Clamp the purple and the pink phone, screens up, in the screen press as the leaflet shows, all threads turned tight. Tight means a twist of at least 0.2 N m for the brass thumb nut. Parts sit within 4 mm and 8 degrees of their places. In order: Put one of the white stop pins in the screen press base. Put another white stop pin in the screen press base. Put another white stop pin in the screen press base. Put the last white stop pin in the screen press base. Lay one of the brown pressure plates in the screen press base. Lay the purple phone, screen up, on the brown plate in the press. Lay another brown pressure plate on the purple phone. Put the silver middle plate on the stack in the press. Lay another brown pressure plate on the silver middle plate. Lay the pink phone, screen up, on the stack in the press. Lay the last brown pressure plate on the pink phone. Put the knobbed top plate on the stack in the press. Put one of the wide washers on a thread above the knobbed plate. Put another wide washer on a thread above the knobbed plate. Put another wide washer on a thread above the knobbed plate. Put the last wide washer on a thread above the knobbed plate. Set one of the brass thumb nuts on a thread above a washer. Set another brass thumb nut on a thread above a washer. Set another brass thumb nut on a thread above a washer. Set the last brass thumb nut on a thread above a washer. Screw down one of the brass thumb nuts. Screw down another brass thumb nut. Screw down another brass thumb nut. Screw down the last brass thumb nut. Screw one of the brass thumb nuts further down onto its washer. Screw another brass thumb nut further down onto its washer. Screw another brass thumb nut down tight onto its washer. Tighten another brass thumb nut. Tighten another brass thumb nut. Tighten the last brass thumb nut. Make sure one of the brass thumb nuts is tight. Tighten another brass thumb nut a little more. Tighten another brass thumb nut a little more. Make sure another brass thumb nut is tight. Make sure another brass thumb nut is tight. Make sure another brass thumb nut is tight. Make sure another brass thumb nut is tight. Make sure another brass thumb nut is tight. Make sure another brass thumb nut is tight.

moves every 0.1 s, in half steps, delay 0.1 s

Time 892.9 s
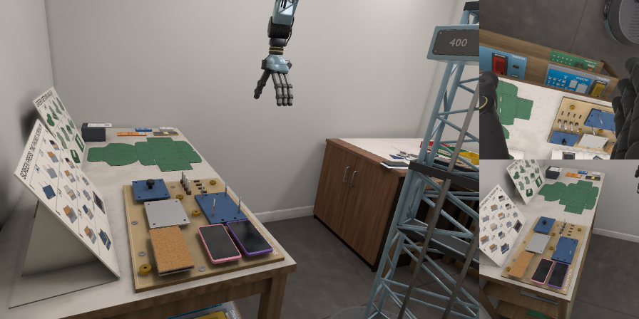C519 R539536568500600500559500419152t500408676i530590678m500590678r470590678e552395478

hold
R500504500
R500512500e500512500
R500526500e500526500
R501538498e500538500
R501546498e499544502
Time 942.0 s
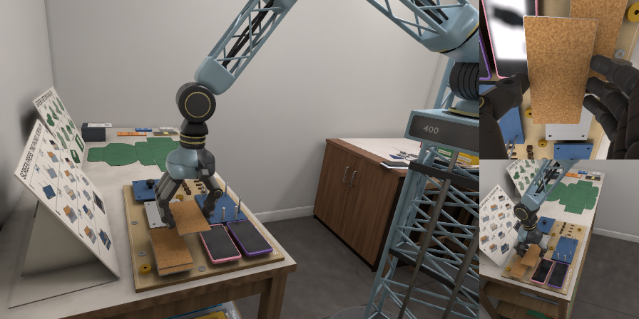C519 R479593414498600499408498461072t500450676i530546678m500546678r470546678e551436432

R540482598
R540484598
R540484598
R540488598
R537490592
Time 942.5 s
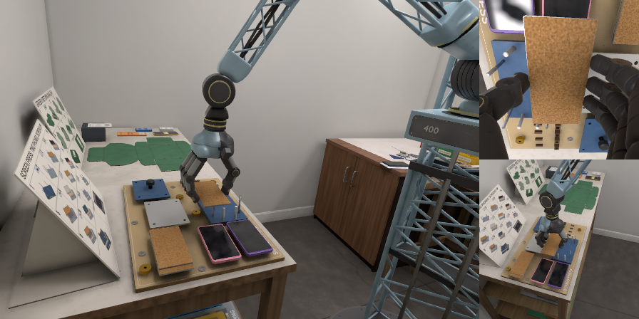C519 R489589440498600499408497461072t500450676i530545678m500546678r470546678e557426448

R533492581
R523496559
R516506540
R508520518
R505526507
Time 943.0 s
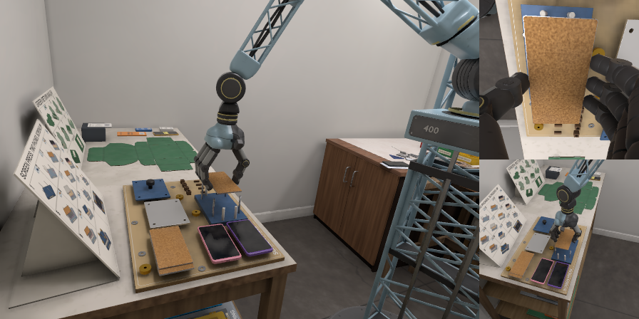C519 R496590457498600499408498461072t500450676i530545678m500546678r470546678e561423461

R500518500
hold
hold
hold
R501504498
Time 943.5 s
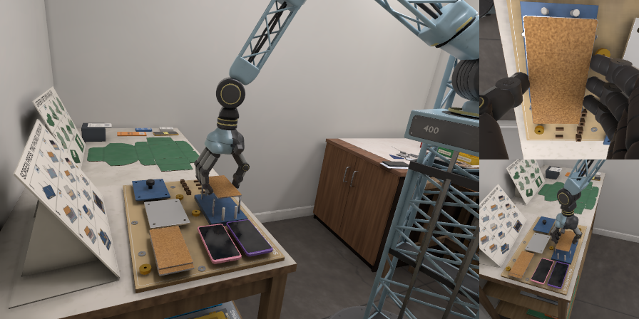C519 R496592457498600499408498461072t500450676i530545678m500546678r470546678e559425461

R501508498
R501508498
R500506500
R500508500
R500510500
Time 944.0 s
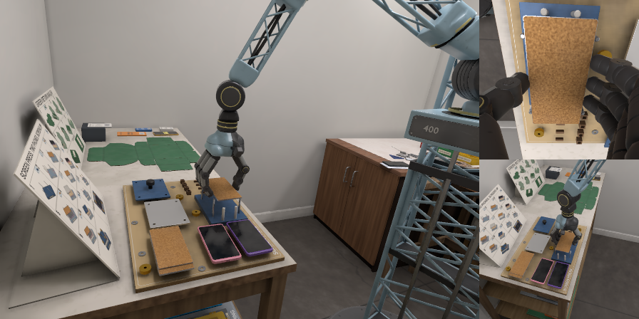C519 R496594457498600499408498461072t500450676i530545678m500546678r470546678e558427460

hold
hold
hold
hold
R500516500
R500530500
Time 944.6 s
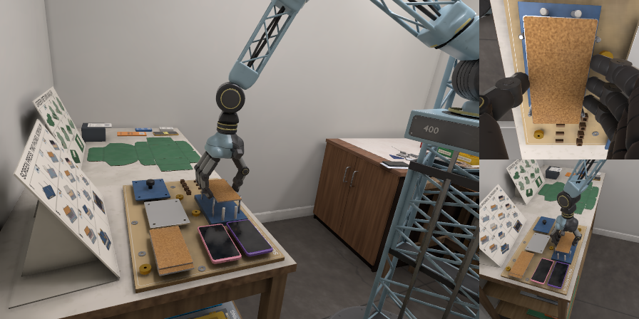C519 R496595457498600499408498461072t500450676i530545678m500546678r470546678e557428460

R500540500
R500540500
R503534500
R503528500
R500514500
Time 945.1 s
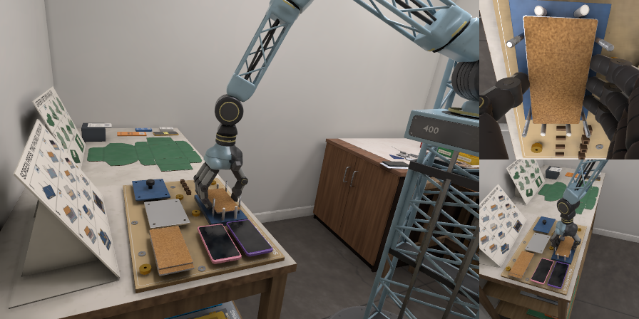C519 R496605457498600499408498461072t500450676i530545678m500546678r470546678e553435460

hold
hold
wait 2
R500502500t500503500i500498500m500498500r500498500
Rt500501500i500499500m500499500r500499500
Rt500499500i500501500m500501500r500501500
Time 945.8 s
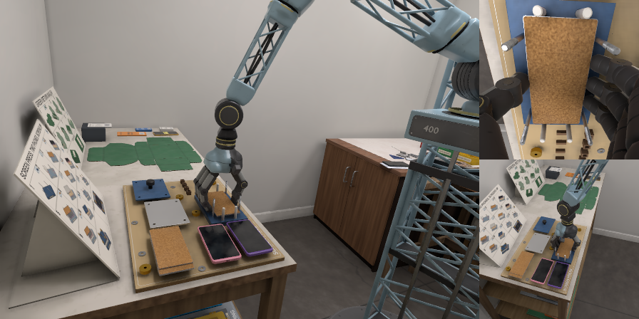C519 R496607457499600499408498461073t500450676i530546678m500546678r470546678e553436460

Rt500499500i500501500m500501500
Rt500498500i500502500m500502500r500501500
Rr500502500
Rt500494500i500505500m500505500r500506500
Rt500491500i500507500m500507500r500507500
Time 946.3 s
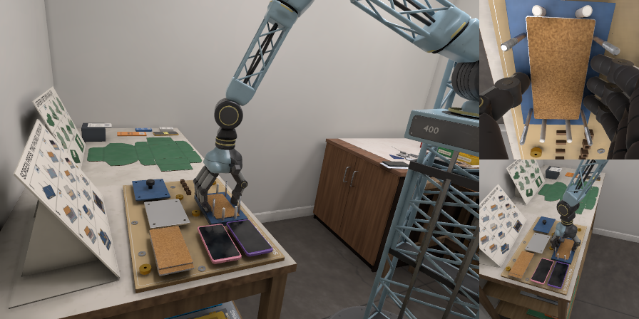C519 R496607457499600499408498461076t500449676i530548678m500548678r470549678e553436460

Rt500490500
Rt500493500
Rt500499500
Rt500502500
hold
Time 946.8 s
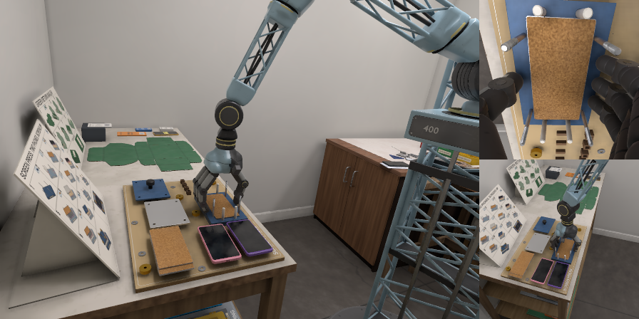C519 R496607457498600499408498461090t500441676i530554678m500554678r470554678e553436460

hold
hold
R500478500t500503500i500497500m500497500r500497500
R501456498t500506500i500494500m500494500r500493500
R503436497t500509500i500490500m500490500r500490500
R506430492t500510500i500495500m500495500r500495500
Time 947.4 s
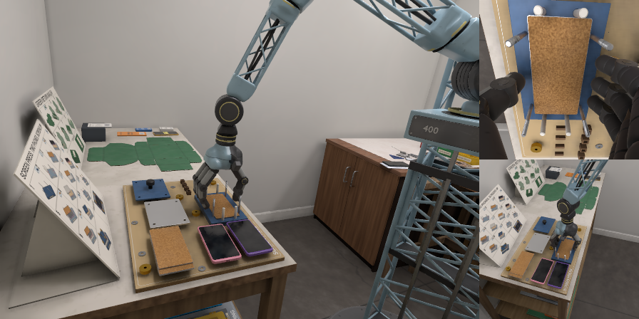C519 R496601457498600499408498461082t500445676i530550678m500551678r470550678e556430460

R515440470t500505500i500495500m500495500r500495500
R529458448t500505500i500497500m500497500
R538478427t500502500
R543492416t500501500m500499500
R549510408t500501500m500499500r500499500
